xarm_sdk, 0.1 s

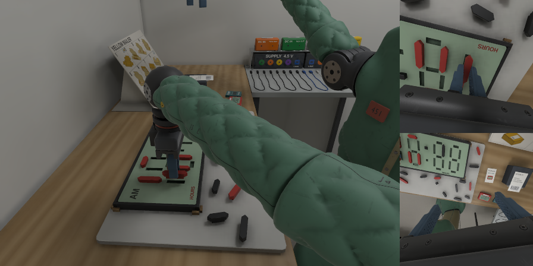R 555 -418 408, 0 0 -100, 0 -100 0, 110. L 735 -84 64, 0 0 -100, 41 91 0, 13. Camera 832 403 450, -28 -82 -50, -94 33 -3
right.set_servo_cartesian([555.3, -418.4, 408.1, -179.9, 0.1, 0.0])
right.set_gripper_position(850)
left.set_servo_cartesian([735.2, -84.1, 64.2, -180.0, 0.0, 156.1])
left.set_gripper_position(98)

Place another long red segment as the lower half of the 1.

right.set_servo_cartesian([555.3, -418.7, 408.1, -179.9, 0.1, 0.0])
left.set_servo_cartesian([735.4, -84.4, 62.0, -180.0, -0.1, 156.1])
left.set_gripper_position(0)
